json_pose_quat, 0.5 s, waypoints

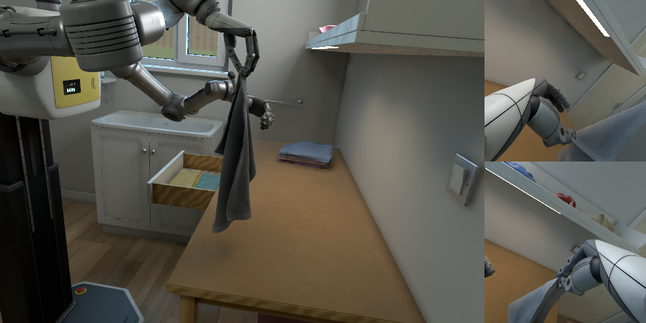R 624 -60 1307, 22 8 -97, 97 -12 21, 0, tips 17 42 135, 26 54 136, 9 54 136, -12 51 132. L 641 126 1147, 0 -94 -34, -100 0 0, 45, tips 14 -20 134, 25 -81 135, 7 -81 135, -11 -82 131. Base. Camera 735 -912 1363, -11 94 -33, 99 14 8
{"right": {"position": [0.624, -0.060, 1.307], "rotation": [0.046, 0.739, 0.663, 0.111], "gripper": 0.000, "thumb": [0.017, 0.042, 0.135], "index": [0.026, 0.054, 0.136], "middle": [0.009, 0.054, 0.136], "ring": [-0.012, 0.051, 0.132]}, "left": {"position": [0.641, 0.126, 1.147], "rotation": [0.406, 0.581, -0.577, 0.406], "gripper": 0.045, "thumb": [0.014, -0.020, 0.134], "index": [0.025, -0.081, 0.135], "middle": [0.007, -0.081, 0.135], "ring": [-0.011, -0.082, 0.131]}, "base": [0.000, 0.000, 0.000]}

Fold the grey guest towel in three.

{"right": {"position": [0.631, -0.073, 1.307], "rotation": [0.003, 0.817, 0.565, 0.111], "thumb": [0.022, 0.077, 0.118], "index": [0.019, 0.033, 0.126], "middle": [0.005, 0.043, 0.129]}, "left": {"position": [0.638, 0.133, 1.137], "rotation": [0.391, 0.601, -0.557, 0.418], "thumb": [0.013, -0.020, 0.134], "middle": [0.007, -0.082, 0.135], "ring": [-0.011, -0.082, 0.132]}}
